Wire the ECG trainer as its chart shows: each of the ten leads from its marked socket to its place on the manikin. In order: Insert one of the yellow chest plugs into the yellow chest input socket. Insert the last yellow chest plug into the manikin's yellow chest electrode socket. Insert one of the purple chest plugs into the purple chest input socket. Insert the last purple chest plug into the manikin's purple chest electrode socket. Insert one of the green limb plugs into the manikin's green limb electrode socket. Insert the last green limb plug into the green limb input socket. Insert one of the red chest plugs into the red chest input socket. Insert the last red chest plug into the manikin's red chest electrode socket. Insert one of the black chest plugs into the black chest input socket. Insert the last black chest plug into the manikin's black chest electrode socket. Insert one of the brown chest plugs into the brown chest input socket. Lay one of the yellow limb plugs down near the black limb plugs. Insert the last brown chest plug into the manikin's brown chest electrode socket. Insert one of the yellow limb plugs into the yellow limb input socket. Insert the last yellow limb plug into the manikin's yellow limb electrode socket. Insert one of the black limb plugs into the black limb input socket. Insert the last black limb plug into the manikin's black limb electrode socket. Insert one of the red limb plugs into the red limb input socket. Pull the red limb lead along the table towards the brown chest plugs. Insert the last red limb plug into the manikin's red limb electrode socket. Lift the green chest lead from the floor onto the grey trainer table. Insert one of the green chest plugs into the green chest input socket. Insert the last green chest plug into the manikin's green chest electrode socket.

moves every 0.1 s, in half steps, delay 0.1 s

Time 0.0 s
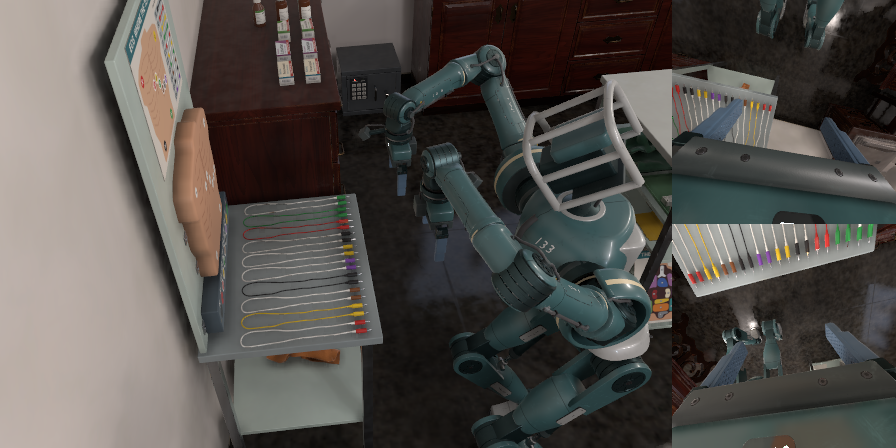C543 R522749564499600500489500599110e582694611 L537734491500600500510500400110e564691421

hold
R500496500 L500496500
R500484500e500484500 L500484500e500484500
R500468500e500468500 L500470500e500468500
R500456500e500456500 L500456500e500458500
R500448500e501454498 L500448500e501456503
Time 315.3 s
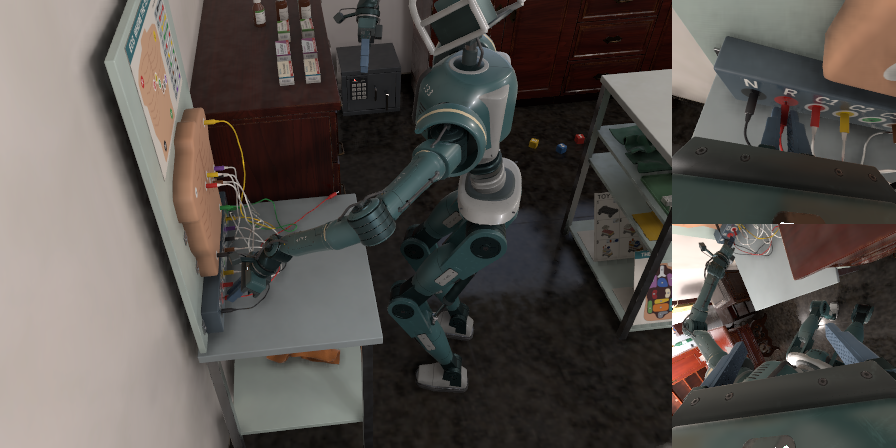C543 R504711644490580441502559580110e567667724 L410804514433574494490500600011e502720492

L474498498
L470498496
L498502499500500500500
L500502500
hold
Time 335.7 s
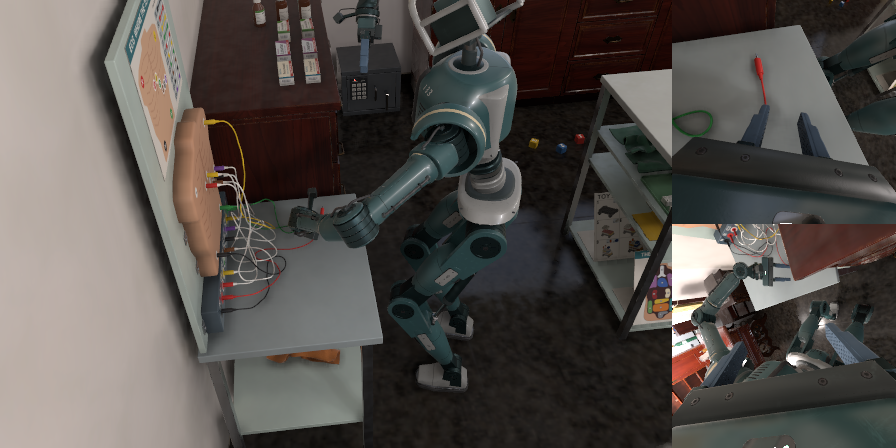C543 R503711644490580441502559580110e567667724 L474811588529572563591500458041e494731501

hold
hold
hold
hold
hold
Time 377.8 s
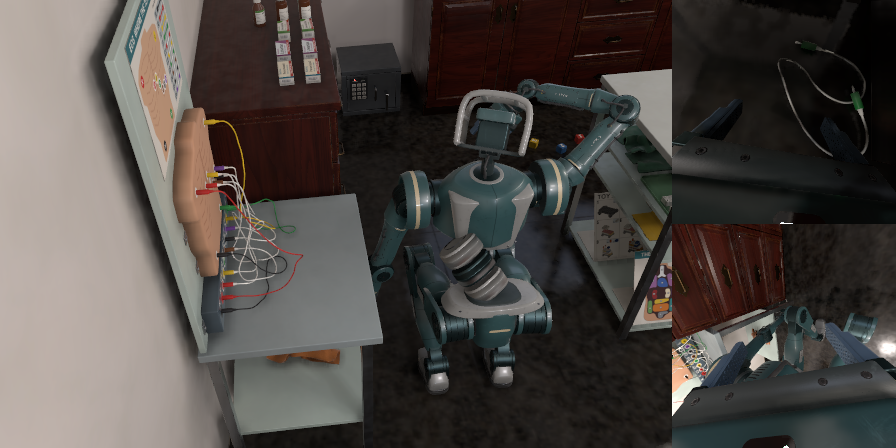C543 R606804685441580490577559524110e703759651 L464997600437576482488513598110e513881609

L498498499
hold
hold
hold
L502502501501500498500
L505506503502500496500
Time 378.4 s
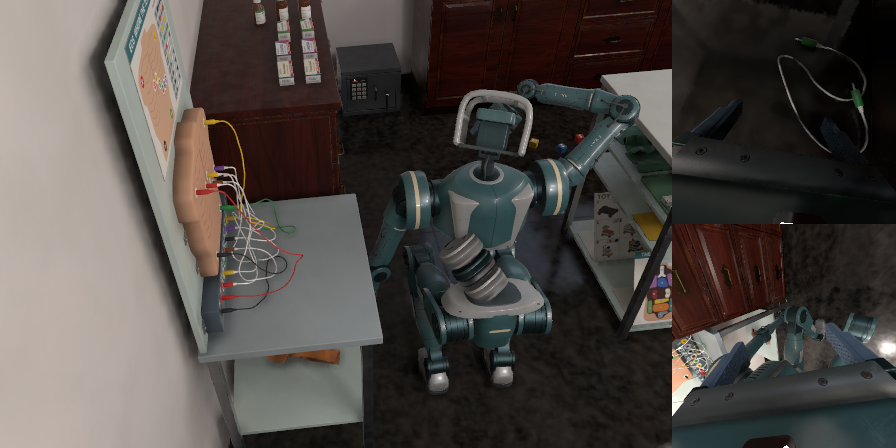C543 R606804685441580490577559524110e703759651 L464996600437576482488513598110e511881608

L508508502500500496500
L510508503501500494500
L507506504
L504504502502500496500
L507504504502500496500
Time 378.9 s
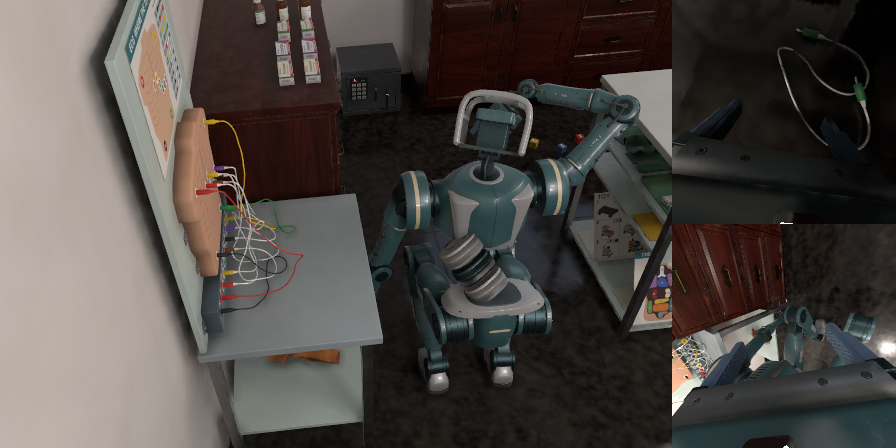C543 R606804685441580490577559524110e703759651 L466998600440578483488513598110e513881609

L503502499
L504504500501500498500
L505504503500500496500
L504502502500500496500
L503502499
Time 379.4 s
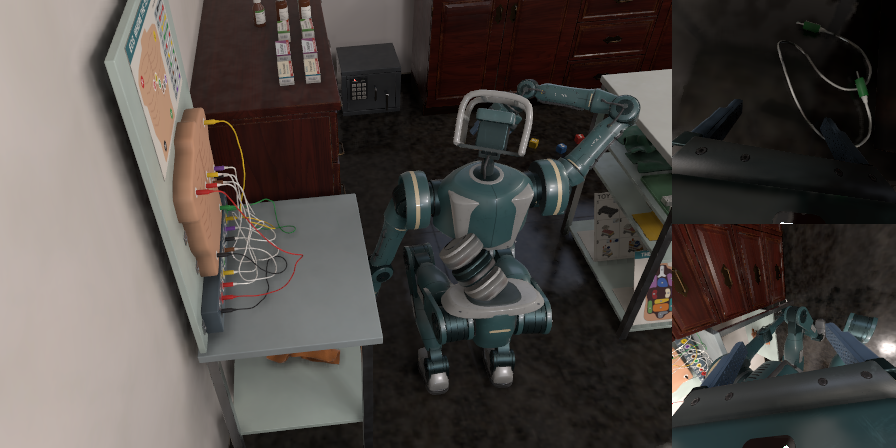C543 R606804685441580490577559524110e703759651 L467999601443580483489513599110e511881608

L504504500502500496500
L505504503
L504504502501500498500
L505504503501500498500
L504502502502500496500
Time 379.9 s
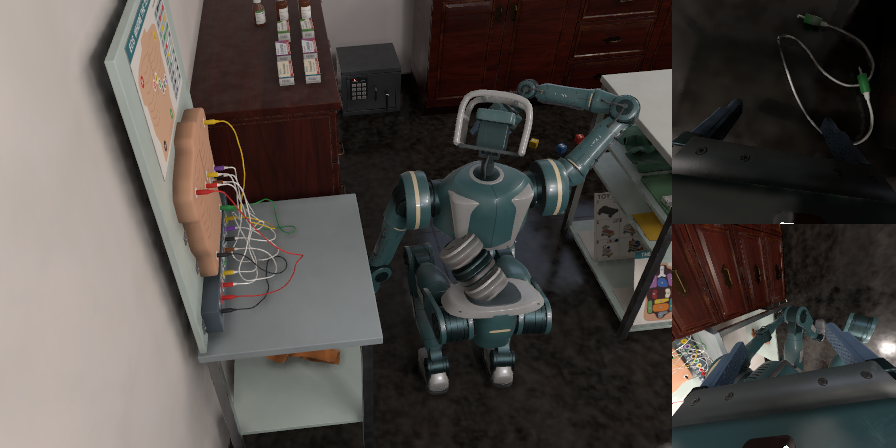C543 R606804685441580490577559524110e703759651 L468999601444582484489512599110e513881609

L503502499
L503504499501500498500
L507504504500500496500
L507504504
L500500500500500500500
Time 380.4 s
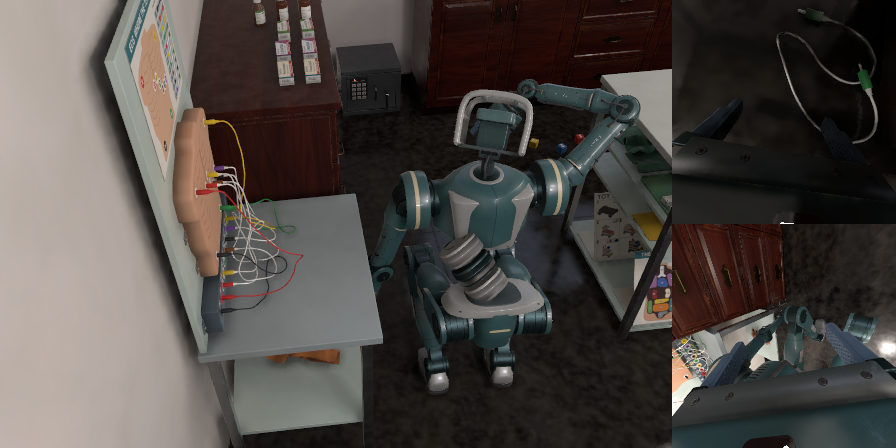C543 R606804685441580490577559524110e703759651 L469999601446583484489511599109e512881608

hold
hold
hold
hold
hold
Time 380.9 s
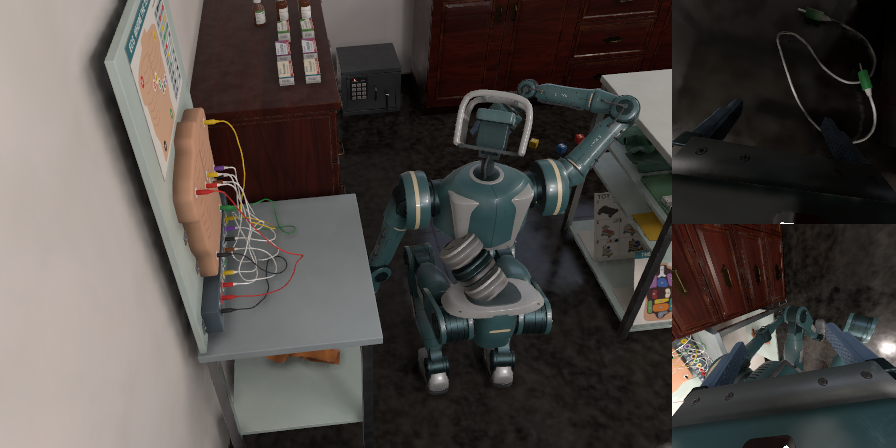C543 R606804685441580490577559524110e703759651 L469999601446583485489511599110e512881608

hold
L501502498501498498500
L504502496504492497500
L508504493506486496500
L511506492506482496500
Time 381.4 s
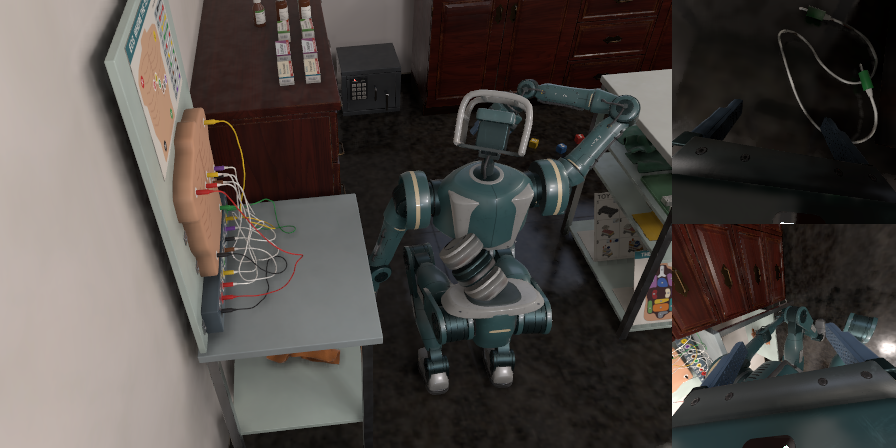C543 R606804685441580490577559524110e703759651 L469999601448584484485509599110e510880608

L512506490506482496500
L512506488506482496500
L513506487506480496500
L512504486505480498486
L509504482501484498500
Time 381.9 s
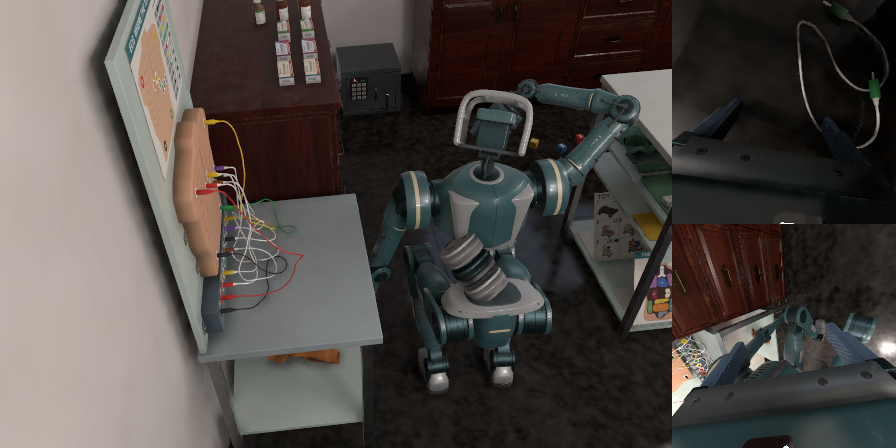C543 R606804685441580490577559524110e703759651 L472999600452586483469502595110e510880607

L508502479499486497473
L510502480499486497500
L511502479496484498477
L511502483496484498500
L512502481496484498480
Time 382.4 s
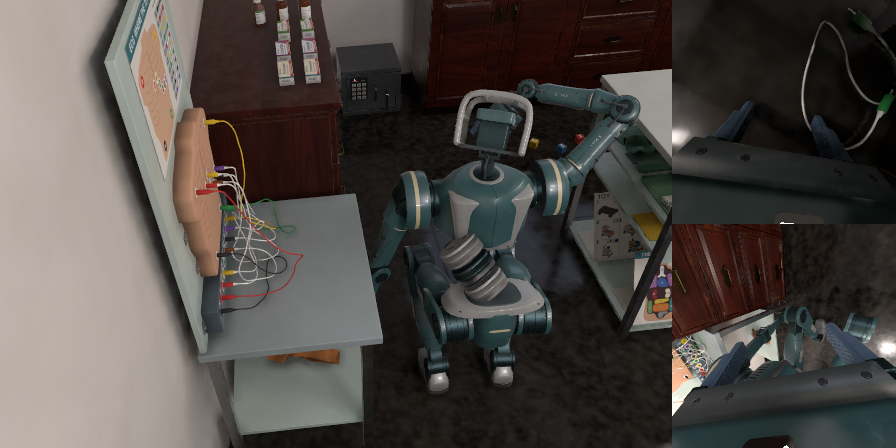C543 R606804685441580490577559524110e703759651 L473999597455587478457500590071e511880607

L512502479496484498500
L514502480499484497480
L514502480499484497500
L515502478497484496479
L516500481496484498500
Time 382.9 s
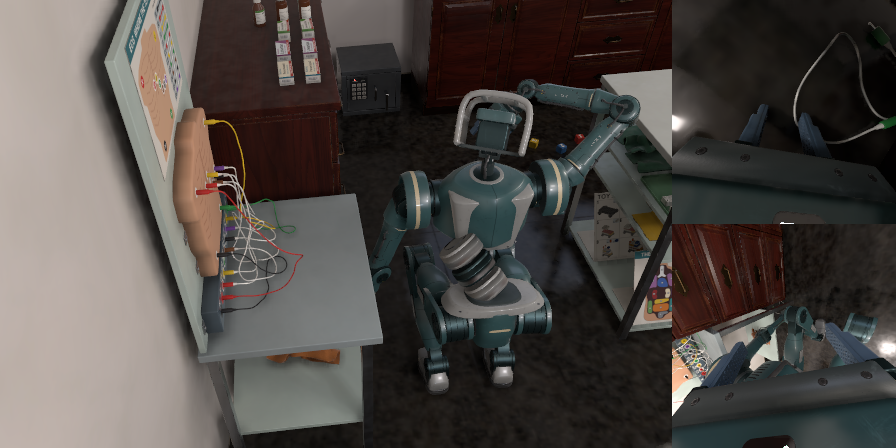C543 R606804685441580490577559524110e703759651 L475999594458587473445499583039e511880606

L516502481496484498479
L515502483499484497500
L515502483499484497481
L515502483498484499500
L513502487498486499500
